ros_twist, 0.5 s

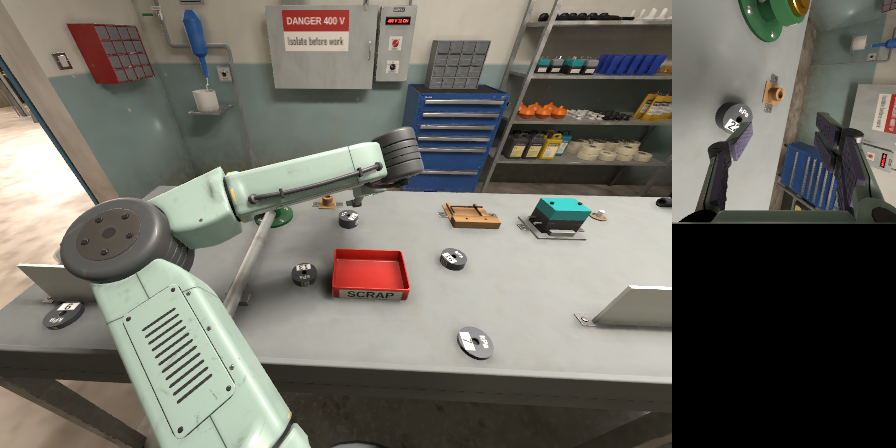R 790 97 123, 69 40 -60, 53 28 80, 78. Base. Camera 241 17 417, 78 16 -60, 20 -98 0

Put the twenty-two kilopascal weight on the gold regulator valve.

twist: {linear: {x: -0.001, y: -0.006, z: -0.030}, angular: {x: 0.59, y: 0.74, z: -1.16}}
gripper: {position: 0.078}
cmd_vel: {linear: {x: 0.000, y: 0.000}, angular: {z: 0.000}}
